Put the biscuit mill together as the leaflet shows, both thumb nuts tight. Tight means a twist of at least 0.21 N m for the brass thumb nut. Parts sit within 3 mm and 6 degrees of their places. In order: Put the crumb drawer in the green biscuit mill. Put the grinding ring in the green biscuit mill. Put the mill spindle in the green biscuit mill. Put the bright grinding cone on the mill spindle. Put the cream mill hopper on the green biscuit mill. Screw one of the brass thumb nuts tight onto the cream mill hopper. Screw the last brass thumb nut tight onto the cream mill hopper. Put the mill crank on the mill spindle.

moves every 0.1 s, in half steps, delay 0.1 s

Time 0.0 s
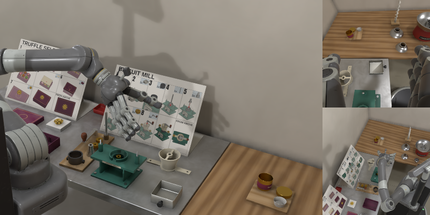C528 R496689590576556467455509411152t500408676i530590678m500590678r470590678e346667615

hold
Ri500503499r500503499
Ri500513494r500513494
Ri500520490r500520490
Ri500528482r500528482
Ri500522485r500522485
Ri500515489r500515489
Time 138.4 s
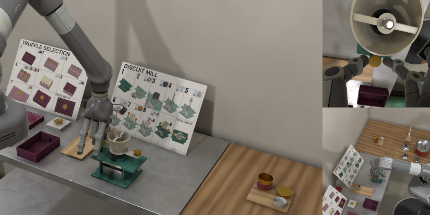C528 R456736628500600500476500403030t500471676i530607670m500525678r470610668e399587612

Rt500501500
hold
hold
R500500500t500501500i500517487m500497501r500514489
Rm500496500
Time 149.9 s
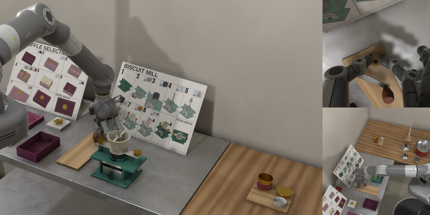C528 R456760674506600504559500420015t500479675i530595676m500517678r470594676e406621618

Rt500498500m500502500
Rt500497500m500503500
Rt500496500i500502499m500505500r500502499
Rt500493500i500515492m500507500r500515492
R500496500t500496500i500517491m500506500r500520489
R499492502i500516490m500504500r500517490
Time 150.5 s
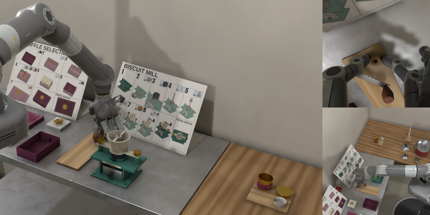C528 R456760673506600504560500420028t500472676i530602673m500524678r470602673e406621618

R499482502i500516489r500514490
R500472500i500513490r500512491
R500464500500496500500i500510492
R498460499501492498500t500499500m500501500r500506495
R493460501505484498500t500498500i500505496
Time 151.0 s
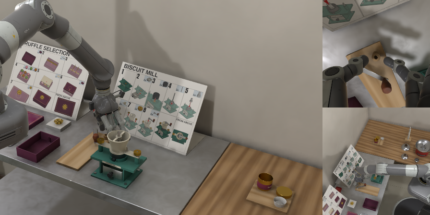C528 R456753674506600505561500421032t500471676i530621660m500527678r470623658e405616618

R489464504508474497500m500501500
R487472504509464496500t500499500i500504496m500501500
R485482503512456495500i500501499
R482488504516450495500
R481492506517446493500
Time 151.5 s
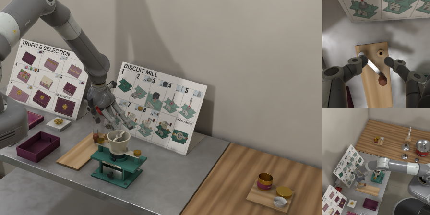C528 R452745675506598516583504445035t500470676i530625657m500528678r470624657e408602615

R481494506517444493500
R479496505516444495500
R484500505516448495500
R487506504515454497500
R488508505513464497500
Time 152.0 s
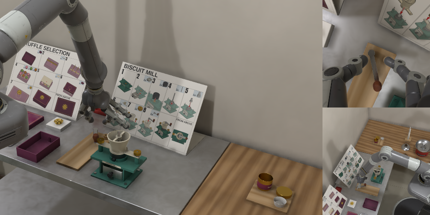C528 R447745677500594533600502494035t500470676i530625657m500528678r470624657e427595606

R491508504510474498500
R493512501507484499500
R498512499504492502500
R500508500
R500504500500500500500
